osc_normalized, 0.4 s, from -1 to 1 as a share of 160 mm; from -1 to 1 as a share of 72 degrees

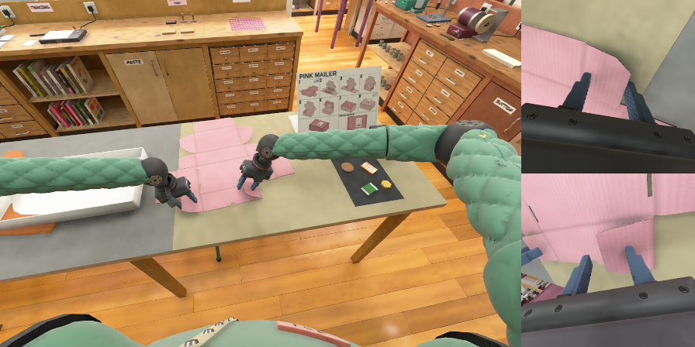R 654 81 45, -14 42 -90, 27 -86 -44, 50. L 584 303 26, 8 -25 -97, -29 92 -26, 50. Base. Head 2 50. Camera 141 7 752, 64 2 -77, 4 -100 0

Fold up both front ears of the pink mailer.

[-0.009, 0.025, -0.056, 0.012, 0.002, 0.002, 0.09, 0.052, -0.178, 0.190, -0.017, -0.007, 0.002, 0.09, 0.000, 0.000, 0.000, 0.000, 0.000]
